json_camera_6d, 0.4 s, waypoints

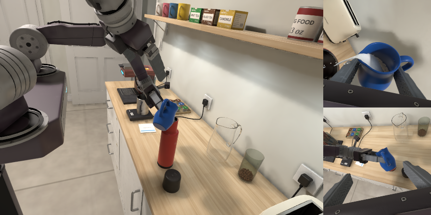R -44 -114 496, 24 40 89, 72 53 -44, 110. L 20 26 693, 38 54 -75, -44 -61 -66, 71. Camera 647, 11 -88 -46
{"right": {"position": [-0.044, -0.114, 0.496], "rotation": [0.647, -0.746, 0.159, 0.724, 0.534, -0.437], "gripper": 0.110}, "left": {"position": [0.020, 0.026, 0.693], "rotation": [0.814, -0.581, -0.012, -0.443, -0.607, -0.660], "gripper": 0.071}}

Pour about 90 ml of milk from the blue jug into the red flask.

{"right": {"position": [-0.045, -0.113, 0.495], "rotation": [0.646, -0.747, 0.158, 0.724, 0.534, -0.437], "gripper": 0.110}, "left": {"position": [0.021, 0.022, 0.692], "rotation": [0.826, -0.562, 0.048, -0.415, -0.664, -0.622], "gripper": 0.055}}
